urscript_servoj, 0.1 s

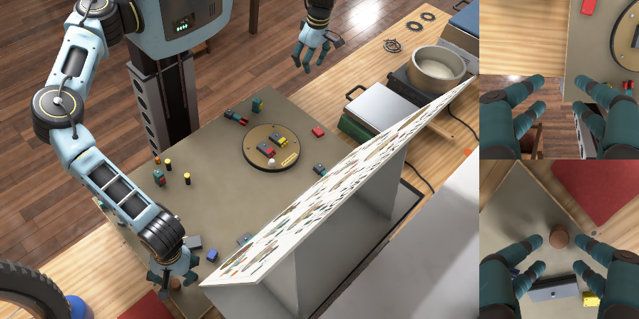R joints 86 54 -109 64 -82 69 -37, 543 -420 910, 0 0 -100, -69 -73 0, 36, tips 18 -26 131, 19 26 131, -19 25 131, -19 -25 131. L joints 108 74 -107 136 -86 87 -26, 343 237 1045, 0 0 -100, 4 -100 0, 34, tips 18 25 131, 19 -25 131, -19 -25 131, -19 25 131. Torso joints 767. Base. Camera 853 -526 1796, -42 40 -81, 67 74 2
servoj([1.5043, 0.9378, -1.8952, 1.1239, -1.4373, 1.2077, -0.6448]) # right
rq_move(174) # right
set_thumb([0.018, -0.026, 0.131]) # right
set_index([0.019, 0.026, 0.131]) # right
set_middle([-0.019, 0.025, 0.131]) # right
set_ring([-0.019, -0.025, 0.131]) # right
servoj([1.8879, 1.2849, -1.8593, 2.3787, -1.5030, 1.5187, -0.4555]) # left
rq_move(178) # left
set_thumb([0.018, 0.025, 0.131]) # left
set_index([0.019, -0.025, 0.131]) # left
set_middle([-0.019, -0.025, 0.131]) # left
set_ring([-0.019, 0.025, 0.131]) # left
set_torso([0.767])
set_base([0.000, 0.000, 0.0000])

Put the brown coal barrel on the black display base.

servoj([1.4824, 0.9262, -1.8959, 1.1067, -1.4367, 1.1862, -0.6497]) # right
set_middle([-0.019, 0.026, 0.131]) # right
set_ring([-0.019, -0.026, 0.131]) # right
